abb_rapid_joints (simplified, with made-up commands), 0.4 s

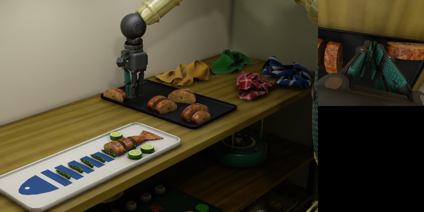R joints 126 41 32 100 -64 -56 -13, 761 -326 49, 0 1 -100, 77 -64 -1, 11. Torso joints 609. Base. Camera 353 1331 656, 18 -92 -36, -98 -19 0
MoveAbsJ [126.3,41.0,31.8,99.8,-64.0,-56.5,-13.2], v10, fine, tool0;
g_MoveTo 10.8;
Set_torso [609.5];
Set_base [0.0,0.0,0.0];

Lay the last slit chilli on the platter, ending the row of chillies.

MoveAbsJ [124.6,36.2,36.4,99.5,-63.3,-57.8,-17.8], v200, fine, tool0;
g_MoveTo 8.7;
